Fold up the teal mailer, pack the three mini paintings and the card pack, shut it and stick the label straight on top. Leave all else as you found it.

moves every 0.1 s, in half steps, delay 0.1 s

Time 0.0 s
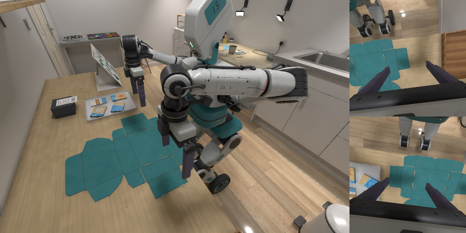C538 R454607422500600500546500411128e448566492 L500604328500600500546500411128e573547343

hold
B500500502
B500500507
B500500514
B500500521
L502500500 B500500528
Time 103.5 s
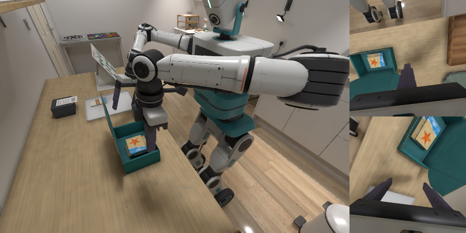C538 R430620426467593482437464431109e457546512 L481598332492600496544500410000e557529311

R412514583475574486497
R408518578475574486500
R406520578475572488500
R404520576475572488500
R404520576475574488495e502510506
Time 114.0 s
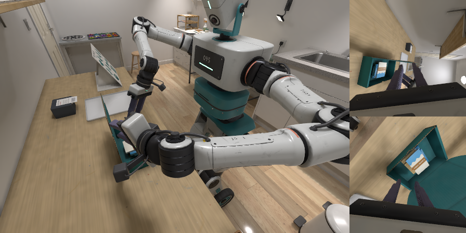C538 R448618397463591481469469410048e456533479 L455580338433533567460409505032e575551301

R496498520519454511497 L484492505564502449500
R496500520519452511500 L484492505562504447500
R495506518519452511496 L482492503562506445504
R495514514519454511500 L484500503562506445500
R497522512519456511500 L486510503560508445500
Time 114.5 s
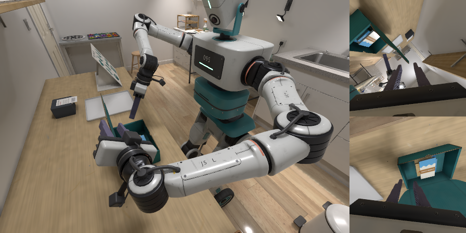C538 R447618402463591481514485402038e456532484 L451577339446515583423451459041e558555305

R499530510517462509500 L490526501548508452500
R499532508513470507500 L492536503535508463500
R498522506508484503500 L494526502519506480500
R500508502502496500497 L498508502506502494500
R500500500500500500497
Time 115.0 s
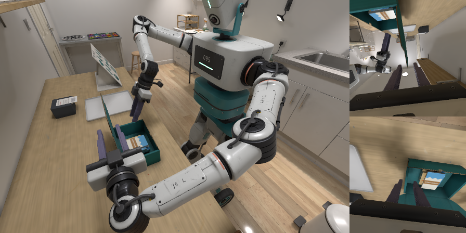C538 R446625405462591481545500410038e455534484 L448583339455500589411502455041e544565311

R500498500500500500497
hold
R500500500
hold
hold
hold
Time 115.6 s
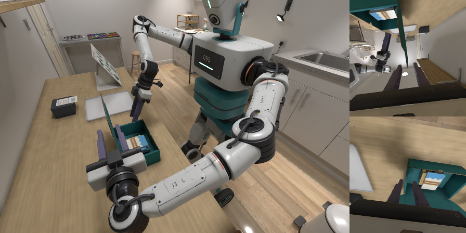C538 R447625405462591481545500411035e455534484 L448583339455500589411502455041e544564311

R500510504 L497500510500500502500
R500522506500502500497e498504496 L494500521500502502495
R500536504 L489500533
R500544500500500500500 L481500542498500500485
R500544500 L479500540
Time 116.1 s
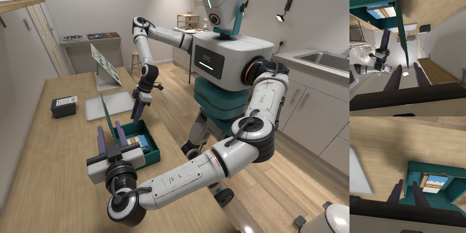C538 R447631406462591481544500410032e455535483 L446583345456500590410501456039e544564311

R500536500500500500494 L483500533
R500520500 L490500521
L496500506
hold
R500500500500500500474 L502500500502500500474
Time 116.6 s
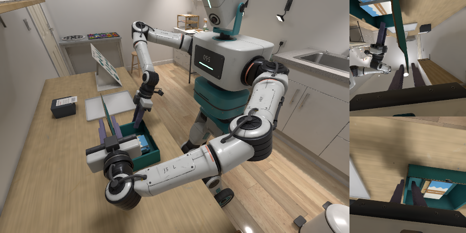C538 R447637406462591482544500410026e454540481 L443583351456501590410501456026e543564312

hold
hold
L500500498
hold
R500500500
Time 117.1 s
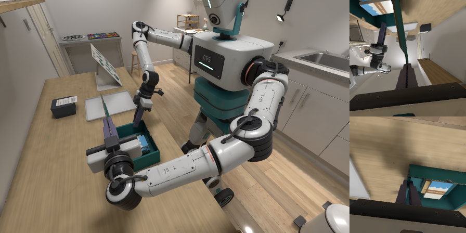C538 R447637406462591481544500410009e454540481 L443583351456500590410501456002e543564312

hold
hold
L508502505488500523500e511494493
L519504511476500548500e527494486
L527510512467498567500
L529516514458498582500
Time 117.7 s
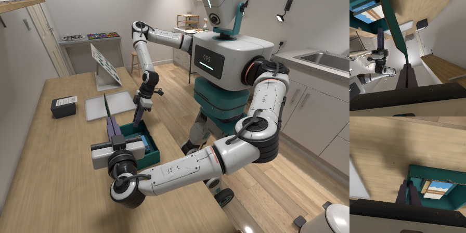C538 R447637406462591481544500410009e453540481 L446583353456500590413475457002e545563311

L527524512455500592500
L523528510455500592500
L517534507455500592500e524528496
L512536505455500592500e514530499
L506538502455500592500e508534503
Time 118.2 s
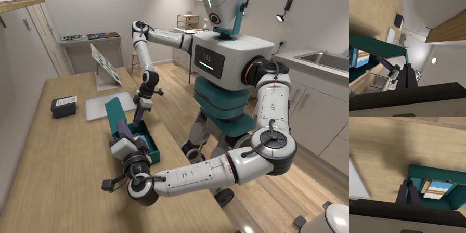C538 R447637406462591482544500410009e453540481 L453590356456500590467407484002e554569307

L500540500455500592500e501536508
L494538496457500590500e491534513
L490534495457500588500
L485530493458498584500
L483524491464498575500
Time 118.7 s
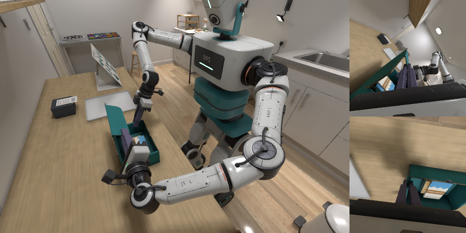C538 R447637405462591482544500410009e454540481 L452600355456500590548415523002e553579310

L487512493478498548500
L496500498495498512500
L508486503517498467500
L517474507535500431500
L517468507542500418500e521466480
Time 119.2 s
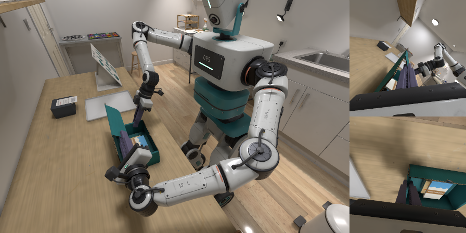C538 R446637405462590481544500410009e454540481 L451601355455500590554421527002e552582311

R500500500500500500521 L512468505540500423520e517466485
L506480504524500452500e507480491
L502494500509500483500
R500500500
hold
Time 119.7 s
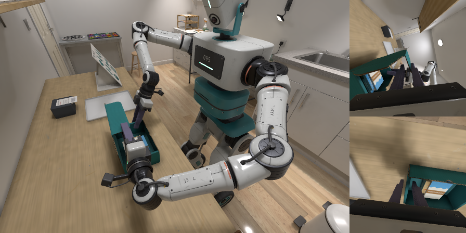C538 R447637406462590481544500410030e454540481 L454596356455500589512401506022e555575308

hold
R500492500 L504500494
R496450502 L517498463496500498500
R492408505500504496500 L532496429488502499506
R479400516495526484500 L534490423461502509500
R460414529489550469503 L525488436431504519510
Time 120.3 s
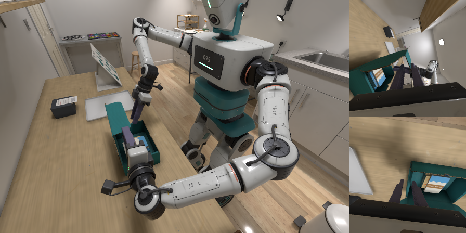C538 R446627406462591481543499410030e455534485 L457595348456504590512401510022e557574306

R449424538487564459500e510486553 L512486447416504525500
R445430538487568457504 L504490456414506525513
R448436532487570457500 L501496462422518524500
R452446524487570457500 L498504470428534524515e475448508
R450462508487570459500 L490514479435550519500e441458521
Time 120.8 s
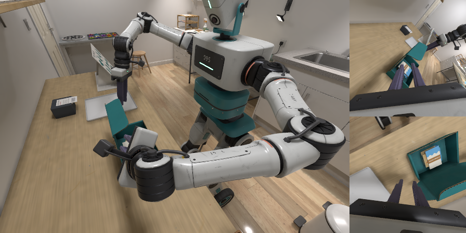C538 R433605415488598485483483403034e457531498 L461592334455554571534437570035e564556303

R449476492485570459505 L487518483439560515500e422462532
R450490476485568459500 L483524487441564513500
R451500470487566459500 L481524489443562513503
R459502469489558467500 L483522491451554512500
R470502474490546475500 L487516491461542509500
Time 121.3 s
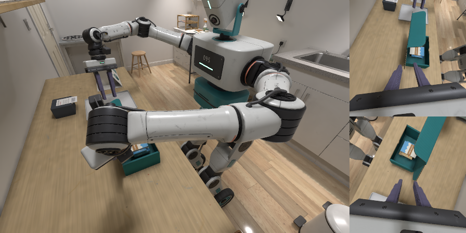C538 R420599412514595471422492437039e455537492 L457598329477584548579487560040e546546311

R483500487493524487500 L494508494478522504500
R494500496
R498500498500502502500 L500502500500500500500
R500500500
hold
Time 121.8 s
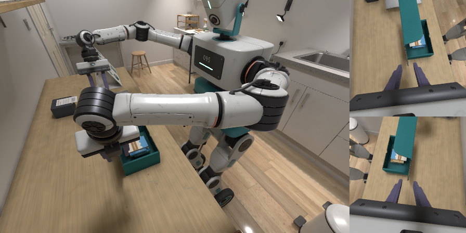C538 R415600409518591463410500456039e453540489 L455600328482591536590500544040e542544314

R500502500 L500502500500500500497
R505512492498500502500 L500512500498500502500
R511524483498500504493 L498524502498500504500
R512542479498500504500e498504500 L493542511498500504500
R510554475500500502485e497514492 L487554519
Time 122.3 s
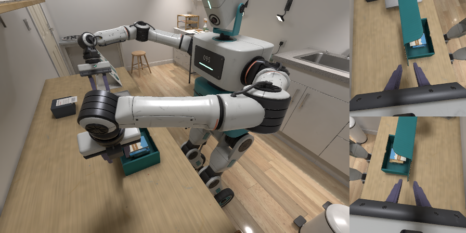C538 R417602407516591463410498456039e453541490 L455603328480591535590502544040e543545313

R508556477500500500500e495522486 L486554521500500500487
R507546481 L489546519
R505526490 L495526510
L498508502500500502500
hold
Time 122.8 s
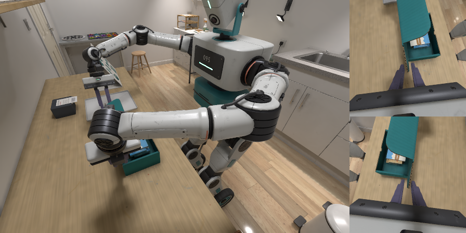C538 R419614402516591462410497456024e452545487 L452615332480591535590502544024e541550313

R500500500500500500476 L500500500500500500476
hold
hold
hold
hold
